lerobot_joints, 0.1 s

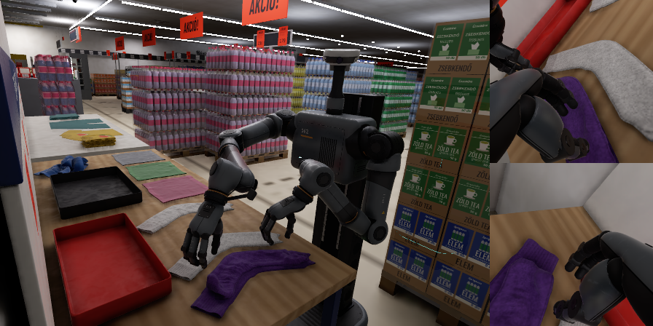R joints 76 21 -73 72 52 -58 49, 685 105 86, 0 0 -100, 91 41 0, 44, tips 17 16 124, 26 77 125, 6 77 125, -15 78 121. L joints 1 7 -20 138 9 -100 1, 448 127 77, -1 0 -100, -90 44 1, 45, tips 17 -16 124, 26 -77 125, 6 -77 125, -15 -78 121. Torso joints 590. Base. Camera 1026 654 537, -61 -74 -29, -78 63 4
{"right_j1.pos": 76.2, "right_j2.pos": 20.7, "right_j3.pos": -72.8, "right_j4.pos": 71.6, "right_j5.pos": 51.5, "right_j6.pos": -58.2, "right_j7.pos": 49.2, "right_grip.pos": 46, "right_thumb_x.pos": 17.0, "right_thumb_y.pos": 16.4, "right_thumb_z.pos": 123.6, "right_index_x.pos": 26.3, "right_index_y.pos": 77.3, "right_index_z.pos": 124.6, "right_middle_x.pos": 5.6, "right_middle_y.pos": 77.3, "right_middle_z.pos": 124.8, "right_ring_x.pos": -15.3, "right_ring_y.pos": 77.7, "right_ring_z.pos": 121.2, "left_j1.pos": 1.5, "left_j2.pos": 6.5, "left_j3.pos": -20.1, "left_j4.pos": 137.6, "left_j5.pos": 8.7, "left_j6.pos": -99.9, "left_j7.pos": 1.1, "left_grip.pos": 47, "left_thumb_x.pos": 16.6, "left_thumb_y.pos": -15.9, "left_thumb_z.pos": 123.6, "left_index_x.pos": 26.3, "left_index_y.pos": -77.2, "left_index_z.pos": 124.6, "left_middle_x.pos": 5.6, "left_middle_y.pos": -77.1, "left_middle_z.pos": 124.9, "left_ring_x.pos": -15.3, "left_ring_y.pos": -77.7, "left_ring_z.pos": 121.1, "t1.pos": 590.0, "forward.pos": 0.0, "left.pos": 0.0, "turn_left.pos": 0.0}

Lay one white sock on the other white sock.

{"right_j1.pos": 74.4, "right_j2.pos": 26.1, "right_j3.pos": -72.0, "right_j4.pos": 77.3, "right_j5.pos": 51.4, "right_j6.pos": -58.9, "right_j7.pos": 49.2, "right_grip.pos": 46, "right_thumb_x.pos": 17.0, "right_thumb_y.pos": 16.7, "right_thumb_z.pos": 123.6, "right_index_x.pos": 26.7, "right_index_y.pos": 77.0, "right_index_z.pos": 124.6, "right_middle_x.pos": 5.6, "right_middle_y.pos": 77.0, "right_middle_z.pos": 124.7, "right_ring_x.pos": -15.7, "right_ring_y.pos": 77.4, "right_ring_z.pos": 121.2, "left_j1.pos": 4.6, "left_j2.pos": 10.1, "left_j3.pos": -24.9, "left_j4.pos": 136.2, "left_j5.pos": 9.1, "left_j6.pos": -98.8, "left_j7.pos": 8.1, "left_grip.pos": 47, "left_thumb_x.pos": 16.8, "left_thumb_y.pos": -15.6, "left_thumb_z.pos": 123.6, "left_index_x.pos": 26.2, "left_index_y.pos": -76.6, "left_index_z.pos": 124.5, "left_middle_x.pos": 5.6, "left_middle_y.pos": -76.7, "left_middle_z.pos": 124.8, "left_ring_x.pos": -15.1, "left_ring_y.pos": -78.0, "left_ring_z.pos": 121.1, "t1.pos": 590.6, "forward.pos": 0.0, "left.pos": 0.0, "turn_left.pos": 0.0}
